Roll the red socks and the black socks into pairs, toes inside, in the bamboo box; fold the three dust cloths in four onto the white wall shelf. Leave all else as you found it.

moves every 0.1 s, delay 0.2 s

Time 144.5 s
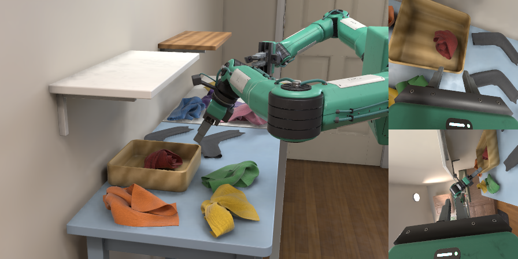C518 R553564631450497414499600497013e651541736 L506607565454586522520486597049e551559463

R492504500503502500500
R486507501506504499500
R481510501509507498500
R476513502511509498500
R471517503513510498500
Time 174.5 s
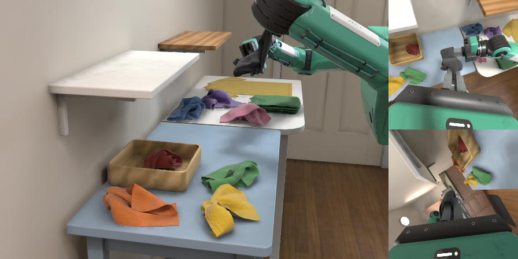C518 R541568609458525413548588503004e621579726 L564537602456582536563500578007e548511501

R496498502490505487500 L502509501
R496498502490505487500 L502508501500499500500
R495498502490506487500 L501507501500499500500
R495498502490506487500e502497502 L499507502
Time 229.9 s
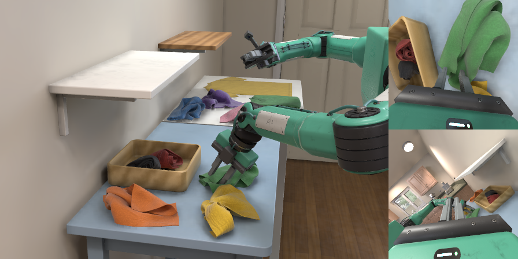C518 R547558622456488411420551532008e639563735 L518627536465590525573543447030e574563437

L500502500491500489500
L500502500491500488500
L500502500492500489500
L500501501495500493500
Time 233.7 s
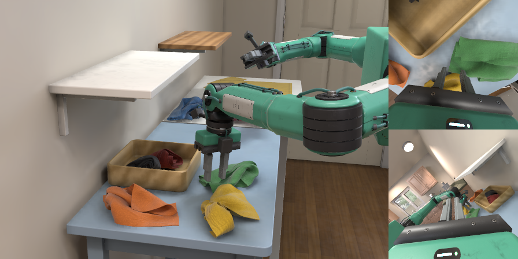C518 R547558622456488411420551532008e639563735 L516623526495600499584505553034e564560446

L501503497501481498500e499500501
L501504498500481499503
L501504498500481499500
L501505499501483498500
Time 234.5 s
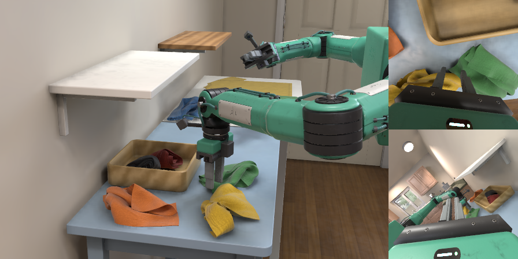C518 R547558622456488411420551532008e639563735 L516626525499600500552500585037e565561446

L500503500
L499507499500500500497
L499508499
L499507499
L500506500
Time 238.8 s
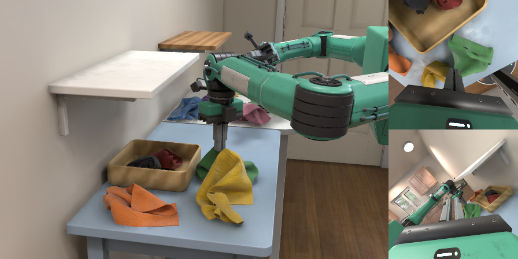C518 R547558622456488411420551532008e639562735 L519607533500600500584500555002e560554450

L493526486
L494525486
L494525486
L494525486
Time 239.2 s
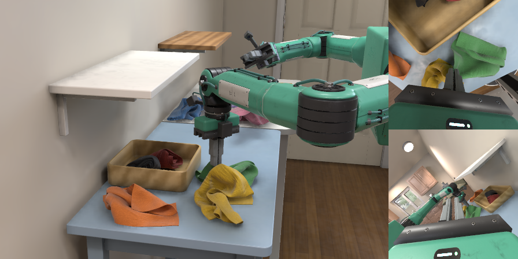C518 R547558622456488411420551532008e639562735 L516616528500600500584500555002e563558447

L494523487500500500520
L497515492
L499506497500500500526
L501497500
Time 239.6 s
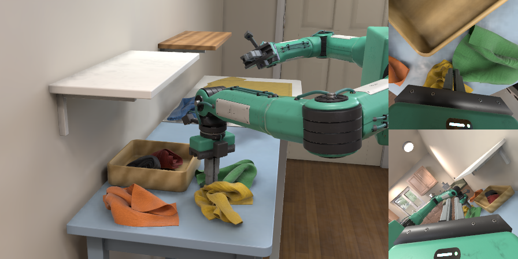C518 R547558622456488411420551532008e639562735 L513627523500600500584500555022e565561446

L501490501500501501500
L501479500500505501500
L502470499500509500500
L502470500500512500500e499488500
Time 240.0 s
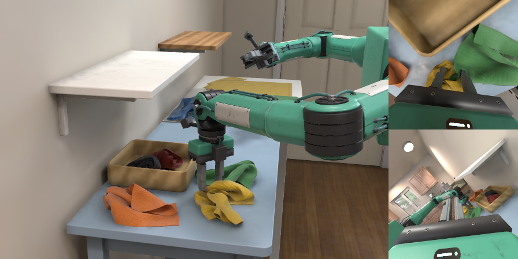C518 R547558622456488411420551532008e639563735 L513625523499600500584500554040e565560445

L503476500500513500500e499489502
L505485499500515500500
L507491497500517500500
L510494496500519500500
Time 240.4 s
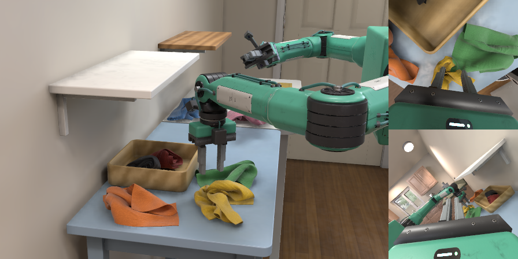C518 R547558622456488411420551532008e639563735 L514614523499600500593500538040e566556444

L513495495500520500500
L516496494499520500500
L517496493499520500500
L518497492500520500500
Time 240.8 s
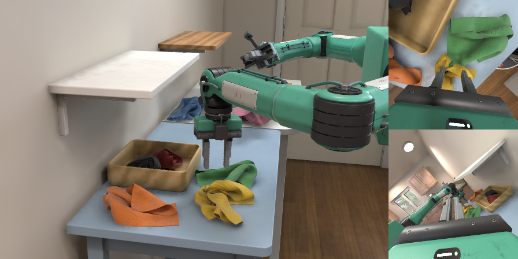C518 R547558622456488411420551532008e639562735 L519612520499600500600501507040e569556441

L518497492500520500500
L516498493500519500500
L515499494500519500500
L514501494500519499500e509498493
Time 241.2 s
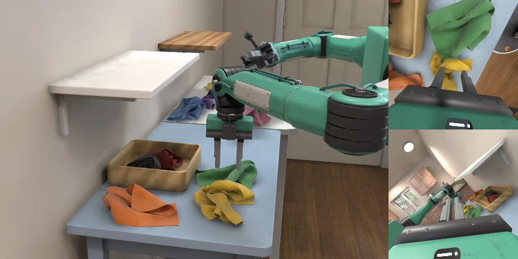C518 R547558622456488411420551532008e639562735 L526611517499600500598501478040e574556437

L513503493500519499500
L512506494500519500500
L512510494500518500500
L511513494500518500500
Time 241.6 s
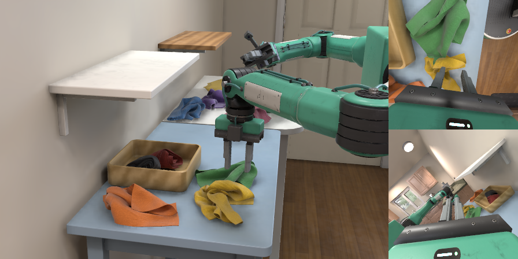C518 R547558622456488411420551532008e639562735 L531612515500600500589500454040e578556434

L510515493500518500500
L510517493500518500500
L510517494500517500500
L506511497500511500500
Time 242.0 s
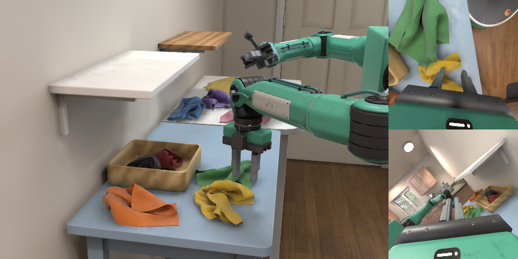C518 R547558622456488411420551532008e639562735 L535618512500600500574501433040e582558431

hold
L501499500
hold
L502499498500500500497
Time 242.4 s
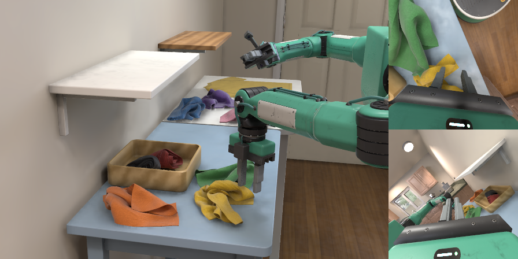C518 R547558622456488411420551532008e639562735 L537622511500600500564500423040e583559431

L507501491
L513502484500500500496
L514503483
L511505487
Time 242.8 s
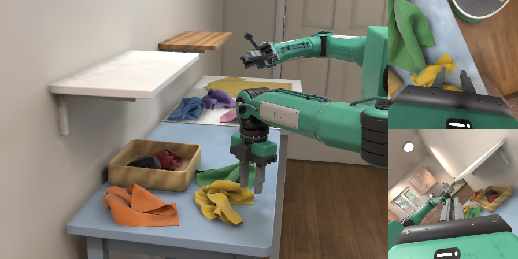C518 R547558622456488411420551532008e639562735 L540623507500600500564500423036e587559428

L507509492
L504511496
L502512498
L502510499
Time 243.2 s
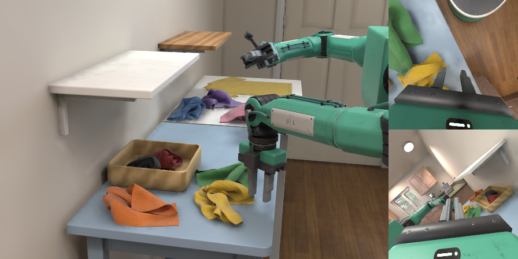C518 R547558622456488411420551532008e639562735 L543627504500600500564500423036e592560426

L501506500
L499502501
L497500504
L496499506
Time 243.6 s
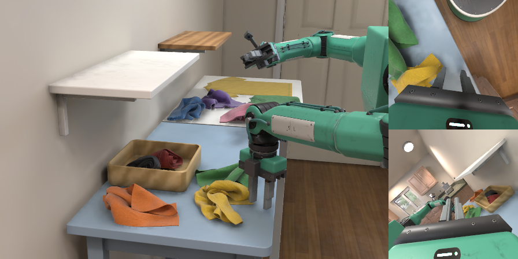C518 R547558622456488411420551532008e639562735 L542629504500600500564500423036e591560426

L495499507
L494500509
L493500510
L492499511e485498508
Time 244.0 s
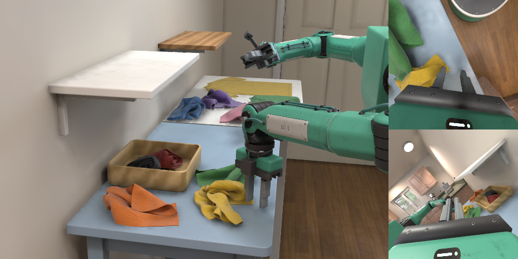C518 R547558622456488411420551532008e639562735 L540630507500600500564500423036e588561428

L495499507
hold
L501499500
hold
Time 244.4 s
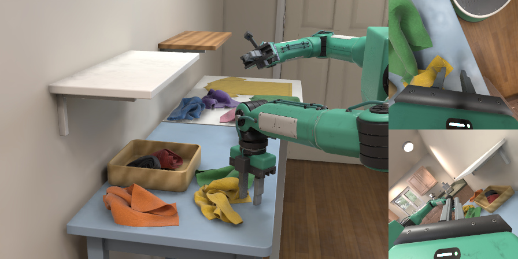C518 R547558622456488411420551532008e639563735 L538630510500600500564500423036e584561430

L500499501500500501497
L498499503503500503500
L496499505506500505497
L497501504507500506500
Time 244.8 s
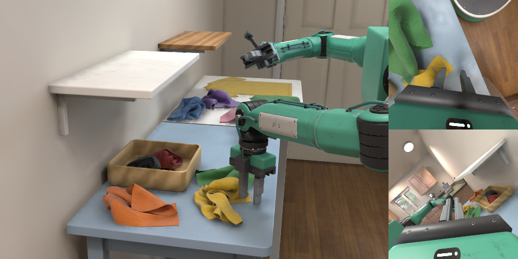C518 R547558622456488411420551532008e639563735 L537630510498600502564502423033e584561430

L500503502507500506494
L501503500
L501501499502500501493
L502501499
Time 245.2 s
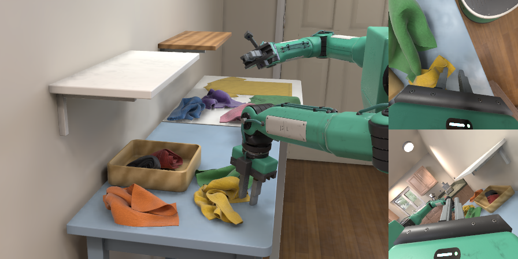C518 R547558622456488411420551532008e639563735 L536630511491599510564514424026e589561427

L502500498500500500493
hold
L502500498500500500488
hold
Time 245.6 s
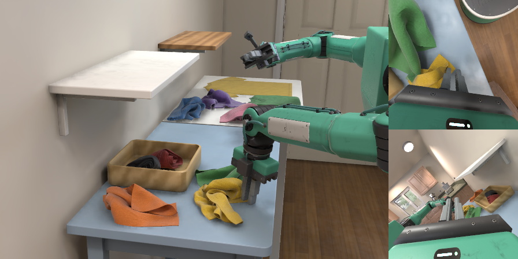C518 R547558622456488411420551532008e639563735 L537631511491599511564514424012e590561427

L502499499
L502499499
hold
hold
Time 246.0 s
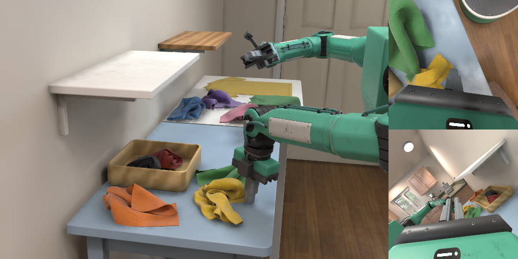C518 R547558622456488411420551532008e639563735 L537631510491599511564514424000e590561426

hold
L499497502497500498514
L498495504494500496531
L496495507495500496500
L495498507497500498500
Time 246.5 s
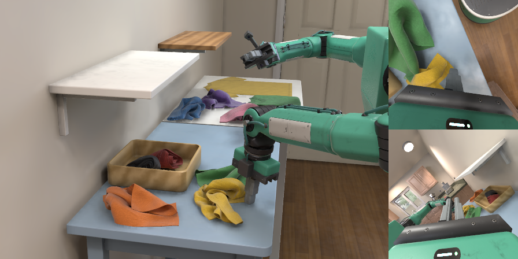C518 R547558622456488411420551532008e639563735 L537630511494600507564509424022e587561428

L497501504
L500503501
L501505499
L501505500
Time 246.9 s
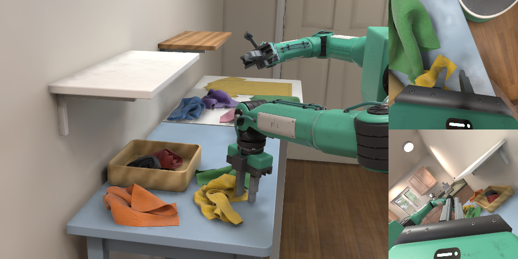C518 R547558622456488411420551532008e639563735 L535630513496600504564506423031e583561431

hold
hold
L501502499500500500494
L502502499500500500487
